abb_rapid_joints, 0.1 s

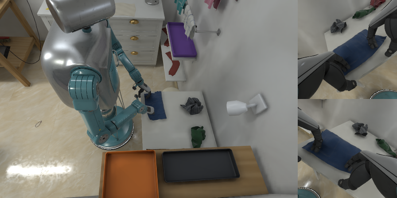R joints 2 20 -40 102 3 -59 50, 330 -91 23, -20 22 -95, 98 0 -20, 40, tips 15 19 125, 21 75 126, 4 74 126. L joints 13 22 -60 99 0 -62 69, 317 44 22, -20 -22 -95, -98 0 20, 40, tips 15 -19 124, 21 -74 125, 4 -75 125. Torso joints 366. Base. Camera 239 -595 1079, 10 50 -86, 99 -7 8
T_ROB_R: MoveAbsJ [1.5,20.4,-40.4,101.5,2.9,-59.5,50.5], vmax, fine, tool0;
T_ROB_R: g_MoveTo 40.3;
T_ROB_R: Set_thumb [15.2,19.1,124.6];
T_ROB_R: Set_index [21.1,74.7,125.8];
T_ROB_R: Set_middle [3.6,74.2,125.8];
T_ROB_L: MoveAbsJ [12.6,22.3,-59.8,99.5,0.0,-62.3,69.3], vmax, fine, tool0;
T_ROB_L: g_MoveTo 40.3;
T_ROB_L: Set_thumb [15.2,-19.2,124.2];
T_ROB_L: Set_index [20.8,-74.3,125.3];
T_ROB_L: Set_middle [4.2,-74.7,125.2];
Set_torso [366.4];
Set_base [0.0,0.0,0.0];

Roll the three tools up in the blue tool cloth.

T_ROB_R: MoveAbsJ [1.6,20.8,-40.1,103.9,3.5,-61.8,50.3], vmax, fine, tool0;
T_ROB_R: g_MoveTo 57.0;
T_ROB_R: Set_thumb [15.2,9.1,124.6];
T_ROB_R: Set_index [21.1,84.7,125.8];
T_ROB_R: Set_middle [3.6,87.2,125.8];
T_ROB_L: MoveAbsJ [13.4,23.2,-60.3,102.1,0.9,-64.5,69.9], vmax, fine, tool0;
T_ROB_L: g_MoveTo 58.6;
T_ROB_L: Set_thumb [15.2,-8.2,124.2];
T_ROB_L: Set_index [20.8,-85.3,125.3];
T_ROB_L: Set_middle [4.2,-87.7,125.2];
Set_base [0.0,0.1,0.0];
